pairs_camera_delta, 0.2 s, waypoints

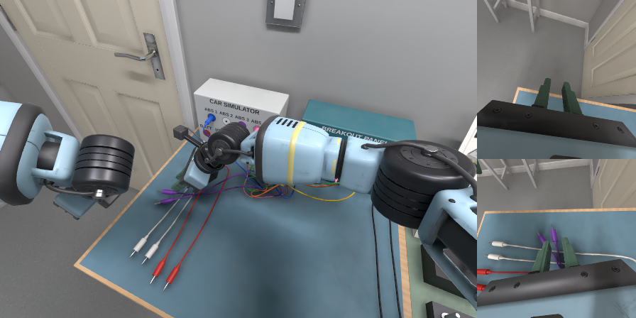R -155 60 591, -66 44 61, 16 -71 68, 23. L -316 77 474, -61 32 72, 40 -66 63, 23. Base. Head 0 46. Camera 516, 0 -70 -72

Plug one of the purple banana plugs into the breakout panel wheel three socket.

R: position x=-7 y=+2 z=+3 rotation rx=+0.0 ry=-0.2 rz=-0.2 | L: position x=+0 y=+0 z=+0 | base forward=+0 left=+0 turn_left=+0.0
